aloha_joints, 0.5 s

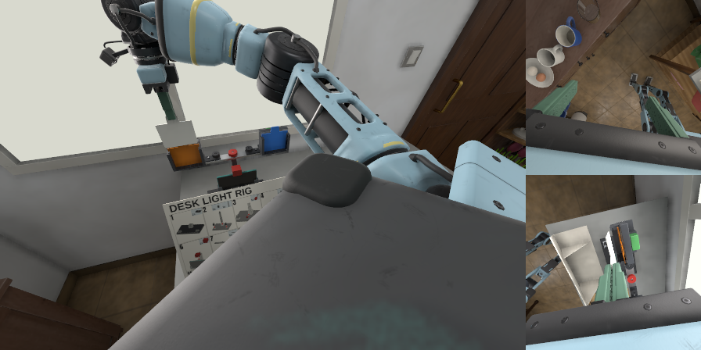R joints 117 29 -90 59 -81 105 -26, 570 -254 1221, 0 -1 -100, 85 -53 1, 1. L joints 6 116 12 105 117 -91 18, 348 480 1214, 0 0 -100, 0 -100 0, 110. Torso joints 511. Base. Head -49 43. Camera 77 -61 1441, 48 -55 -68, -75 -66 0
[0.113, 2.023, 0.206, 1.825, 2.042, -1.594, 0.320, 1.00, 2.035, 0.500, -1.568, 1.037, -1.421, 1.837, -0.459, 0.01, 0.511, 0.000, 0.000, 0.000, -0.850, 0.751]

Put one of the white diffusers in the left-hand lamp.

[0.114, 2.023, 0.206, 1.826, 2.043, -1.594, 0.321, 1.00, 2.017, 0.506, -1.570, 1.051, -1.429, 1.818, -0.456, 0.00, 0.511, 0.000, 0.000, 0.000, -0.849, 0.751]
